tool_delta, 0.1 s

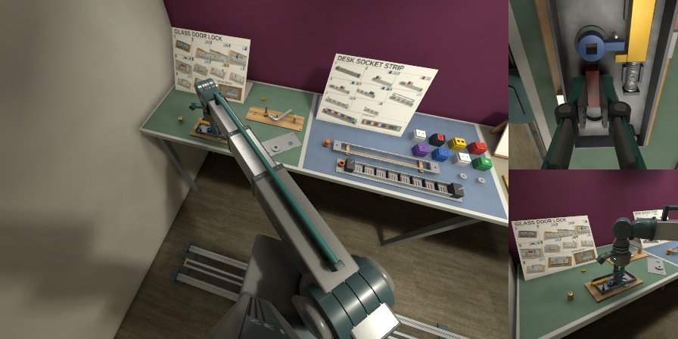R -184 725 641, 0 100 0, 29 0 96, 11. Camera 1642, 0 86 50, 100 0 0

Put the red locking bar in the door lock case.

R500500500500500500510
